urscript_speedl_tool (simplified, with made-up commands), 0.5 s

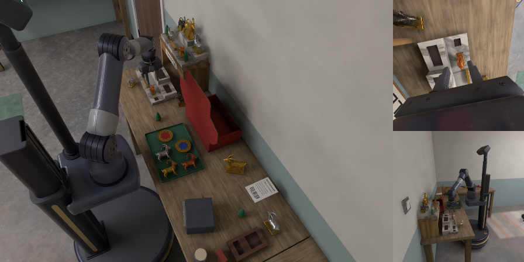R -216 1031 1136, 2 100 -3, -85 0 -52, 44. Base. Camera 1147, 1 79 61, 100 -2 0

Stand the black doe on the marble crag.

speedl(in_tool([0.071, -0.025, -0.005, 0.10, 0.38, -0.75]), a=5)
rq_move(153)
set_base([0.000, 0.000, 0.000])
